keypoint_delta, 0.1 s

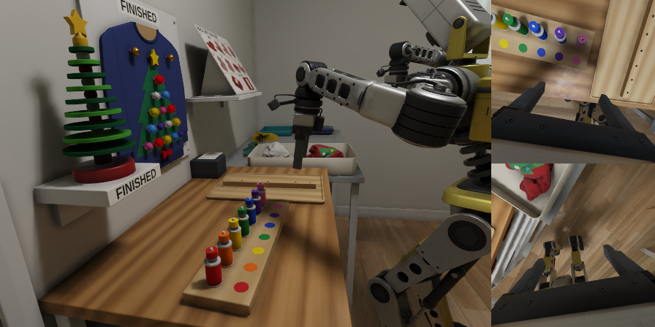R 595 111 1134, 0 100 0, 82 0 58, 110. L 134 191 705, -12 99 4, 31 0 95, 102. Base. Camera 356, -1 27 96, 100 5 0

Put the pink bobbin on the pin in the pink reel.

R500500500 L500500500504500508499500492 B500500500
